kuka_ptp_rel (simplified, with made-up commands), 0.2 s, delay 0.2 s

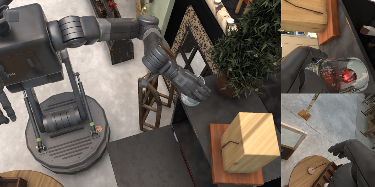R joints 153 9 -87 78 -70 100 -109, 366 41 1315, 0 0 -100, 100 0 0, 96, tips 15 -12 123, 21 106 124, 4 106 125, -13 107 122, -28 104 102. L joints -18 64 46 124 32 -97 5, 325 604 977, -18 58 -79, -95 -30 0, 96, tips 15 12 123, 21 -106 124, 4 -106 125, -12 -107 122, -28 -104 102. Torso joints 241. Camera 773 258 1938, -45 14 -88, 31 95 -1

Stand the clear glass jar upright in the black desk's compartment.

L: GRIP(91.6)
L: SET_thumb({thumb_x 0.0, thumb_y -3.0, thumb_z 0.1})
L: SET_index({index_x 0.0, index_y 2.0, index_z -0.5})
L: SET_middle({middle_x 0.0, middle_y 2.0, middle_z 0.0})
L: SET_ring({ring_x 0.0, ring_y 1.5, ring_z 0.0})
L: SET_little({little_x 0.0, little_y 1.0, little_z 0.5})
